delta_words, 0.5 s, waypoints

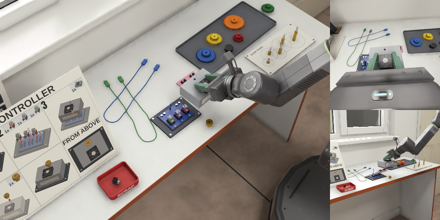R 114 1104 933, -58 58 58, 70 0 71, 39. Camera 1980, 0 80 60, 100 0 0

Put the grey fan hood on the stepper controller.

R left 76 down 33 near 40 cw 3 close 38
